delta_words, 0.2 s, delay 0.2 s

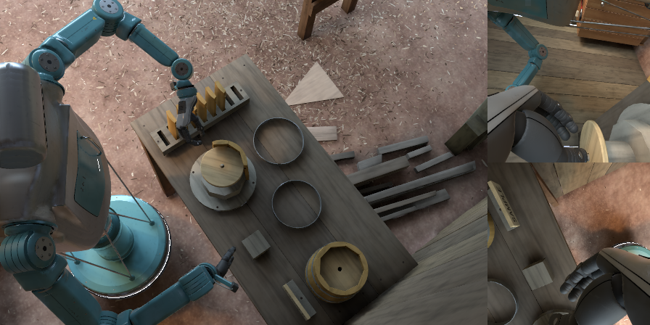R -13 1452 257, 49 42 76, -23 91 -35, 29, tips 15 24 124, 21 69 125, 4 69 125. L -119 1488 643, 51 74 -43, 39 24 89, 22, tips 15 -28 125, 21 -66 125, 4 -66 125. Base. Camera 1683, 2 94 35, 100 -2 0

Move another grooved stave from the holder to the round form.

R right 0 open 1t500500501i500500500m500500500 L left 66 down 3 away 60 tipaway 2 cw 17 tipright 4 open 1t500500500
